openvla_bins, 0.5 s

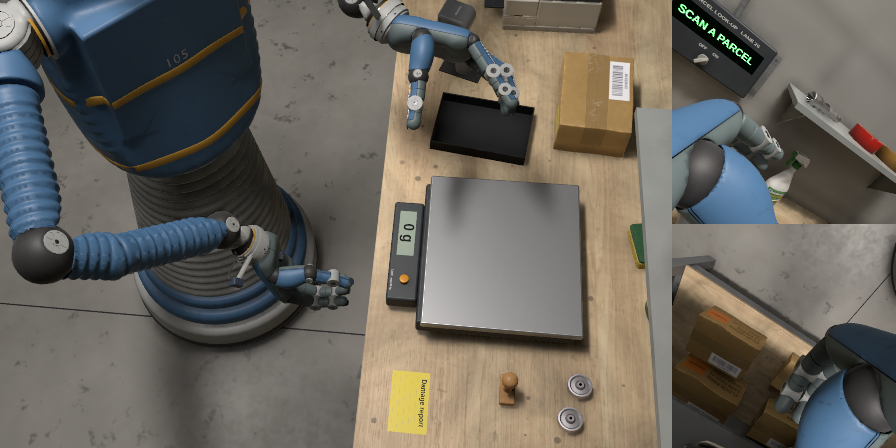R 10 150 1968, 99 16 4, -11 49 87, 52, tips 26 36 198, 37 113 200, 7 114 199, -22 115 194. L 235 -215 1613, 19 96 -22, -98 20 0, 154, tips 26 17 196, 37 -167 199, 7 -168 200, -22 -169 194. Camera 1809, -6 -51 -86

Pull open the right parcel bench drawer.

144 137 118 128 128 128 55 128 138 128 128 118 128 128 118 128 128 118 128 128 128 128 128 128 128 255 128 128 128 128 128 128 128 128 128 128 128 128
